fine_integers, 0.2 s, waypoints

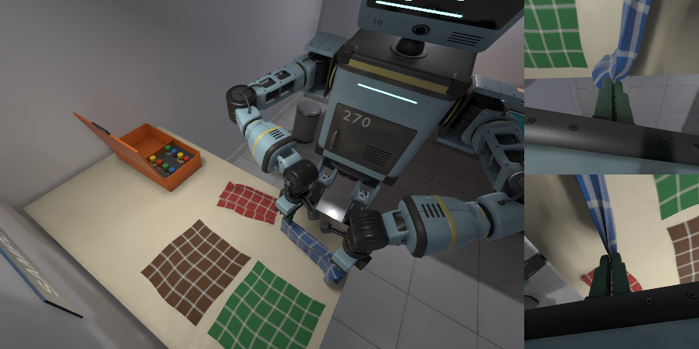R 435 -93 159, 0 -1 -100, 97 -25 0, 4. L 491 106 160, 0 0 -100, -97 26 0, 2. Base. Camera 855 31 831, -58 -33 -74, -54 84 6
43510,-9331,15907,24716,19198,-122,401,49076,10642,15997,19100,-24872,31,243,0,0,0

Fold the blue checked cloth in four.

45454,-9704,15822,23515,20589,-233,645,48550,10890,15787,20619,-23594,-39,0,0,1,0
